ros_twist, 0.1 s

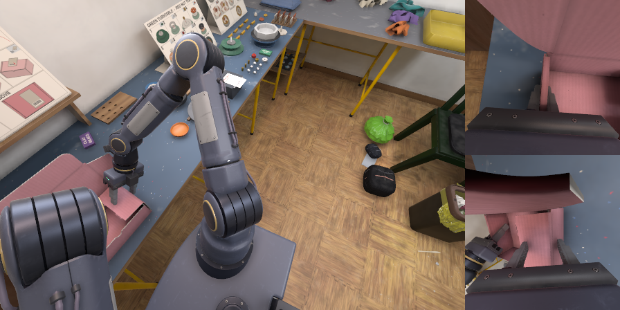R 446 -147 81, 11 51 -86, -11 -85 -52, 60. L 490 56 25, 50 -6 -86, -13 -99 0, 9. Base. Head -66 57. Camera 0 -66 729, 22 -50 -84, -91 -41 0

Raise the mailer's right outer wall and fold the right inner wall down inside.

right_twist: {linear: {x: 0.018, y: -0.005, z: -0.044}, angular: {x: -0.58, y: -0.40, z: -0.16}}
right_gripper: {position: 0.055}
left_twist: {linear: {x: 0.000, y: 0.000, z: 0.000}, angular: {x: 0.00, y: 0.00, z: 0.00}}
left_gripper: {position: 0.000}
cmd_vel: {linear: {x: 0.000, y: 0.000}, angular: {z: 0.00}}
head: {pan: 0.00, tilt: 0.00}
